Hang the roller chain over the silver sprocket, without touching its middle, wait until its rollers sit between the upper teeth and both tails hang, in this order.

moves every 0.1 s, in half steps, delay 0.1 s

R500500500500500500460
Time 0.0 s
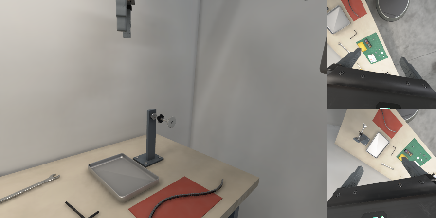C513 R477483374500600500509500400110e530401404 L477482283500600500509500400110e515390231

R503504506500498500460
R508508513500496498460e507500505
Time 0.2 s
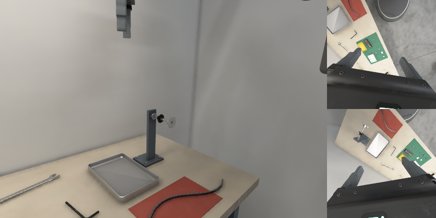C513 R477483375500600500509500400095e531401404 L477482283500600500509500400110e515390231

R521520529497490494460e518500509
R532532548495486493460e528498512
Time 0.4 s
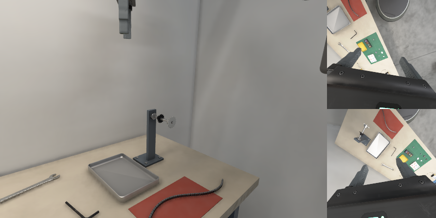C513 R478485377502600499512499401066e532401405 L477482283500600500509500400110e515390231

R545548564492480491464e535514527
R552556573490476489500e537534541
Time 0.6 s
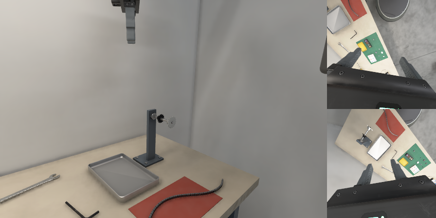C513 R482489383504600497518496402037e535402407 L477482283500600500509500400110e515390231

R561566575488474490500e540548548
R562570573489474492500e543542542
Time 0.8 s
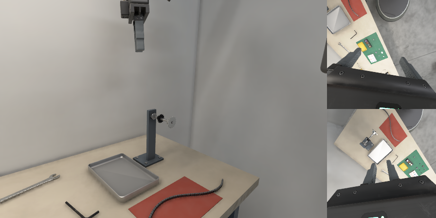C513 R488495390509599493526491404030e539407412 L477482283500600500509500400110e515390231

R565570564489474496500e547542539
R570572556488474498500e551552542
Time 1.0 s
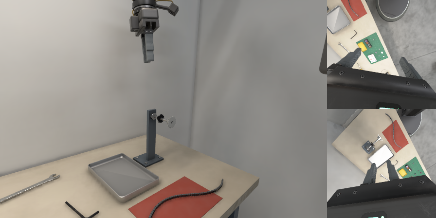C513 R494502397511599490534487407030e544411416 L477482283500600500509500400110e515390231

R572576547488474500500
R575580539490474502500
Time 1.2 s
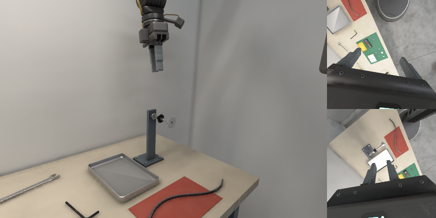C513 R501510402512598486542483411030e549417420 L477482283500600500509500400110e515390231

R577582528492474503500
R578584516493474505500
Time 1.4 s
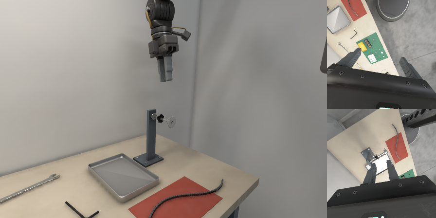C513 R508518405512598484550480416030e555423424 L477482283500600500509500400110e515390231

R580584503495474505500
R582582491495474507500
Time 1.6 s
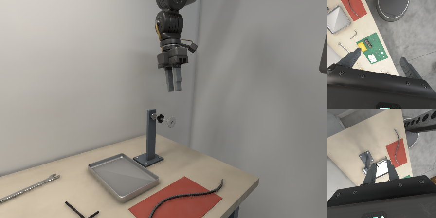C513 R516526406512598483558479421030e560425425 L477482283500600500509500400110e515390231

R582580479497474509500
R580580469500474510500
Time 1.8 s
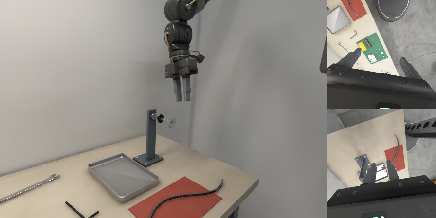C513 R523534404511598483565480427030e563426426 L477482283500600500509500400110e515390231

R576576457504474510500
R575574449504474510500
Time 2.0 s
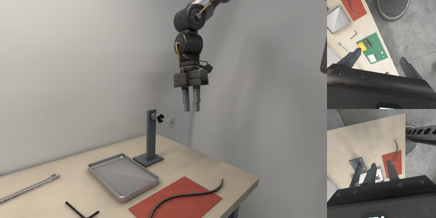C513 R531542401509598484572483433030e564427426 L477482283500600500509500400110e515390231

R572572442506474511500
R569570438508474511500
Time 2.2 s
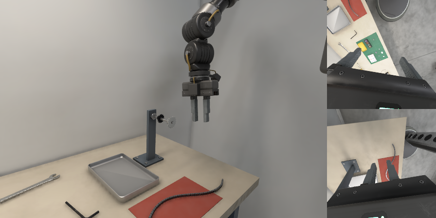C513 R538549395507599487578487439030e564431427 L477482283500600500509500400110e515390231

R563570437510474511500
R559576438511474508500
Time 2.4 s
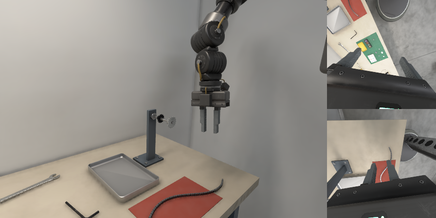C513 R544556389504599490584491446030e562437428 L477482283500600500509500400110e515390231

R546580446513474508500
R534580458513476506500
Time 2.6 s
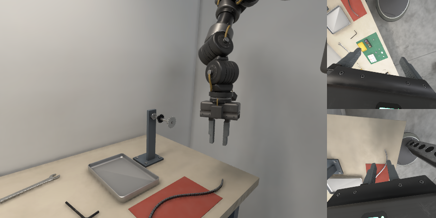C513 R549564384502600494588496453030e559447430 L477482283500600500509500400110e515390231

R520566474511482504500
R510548488507488503500
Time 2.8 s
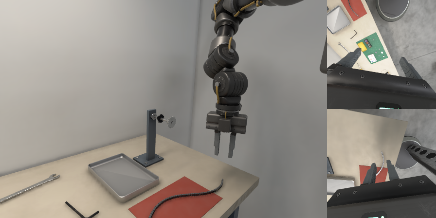C513 R551571381501600498591499459030e558457430 L477482283500600500509500400110e515390231

R504526497504494501500
R502512500
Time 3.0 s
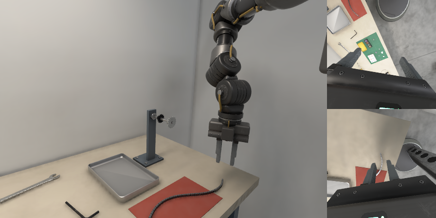C513 R552574381500600500592500462030e557460430 L477482283500600500509500400110e515390231

hold
hold
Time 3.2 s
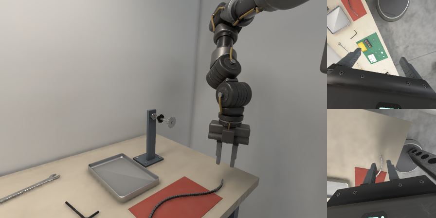C513 R552574380500600500592500462030e557461430 L477482283500600500509500400110e515390231

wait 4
R500502500500500500494
R498508500
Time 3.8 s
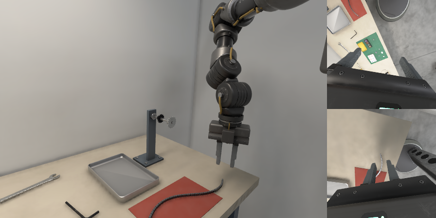C513 R552574380500600500592500462030e557461430 L477482283500600500509500400110e515390231

R498516500
R500524500
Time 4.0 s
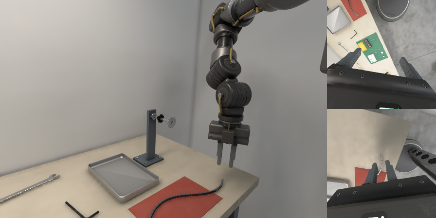C513 R552575380500600500592500462024e557462430 L477482283500600500509500400110e515390231

R500534500500498500500
R500540500
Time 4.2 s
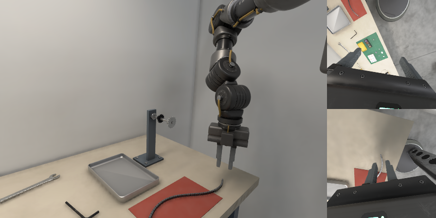C513 R552578381500600500592500462024e557465429 L477482283500600500509500400110e515390231

R500544502500498502500
R500544500
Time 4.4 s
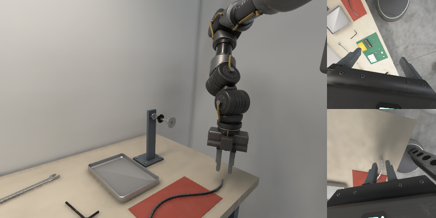C513 R552582381500600500593500463024e556468429 L477482283500600500509500400110e515390231

R500538500
R500530498500498500500
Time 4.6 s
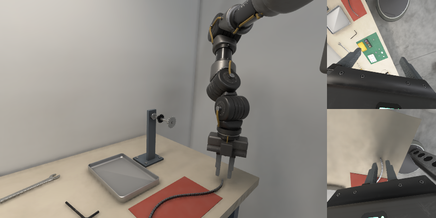C513 R552586381500600500593500463024e556472428 L477482283500600500509500400110e515390231

R500520500
R500514500
